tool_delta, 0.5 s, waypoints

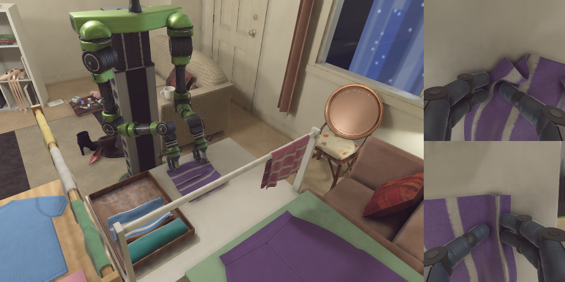R -158 987 1070, -1 100 2, -54 -2 84, 13, tips 0 -15 145, 12 15 147, -12 14 146. L -21 986 1151, -1 100 2, 61 2 -79, 12, tips 0 15 145, 12 -14 147, -12 -14 147. Base. Camera 1004, 3 59 80, 100 -5 0

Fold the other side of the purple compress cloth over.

R500500501500500500487t500509500i500491500m500491500 L500500501500500500488t500491500i500510500m500509500 B500500500
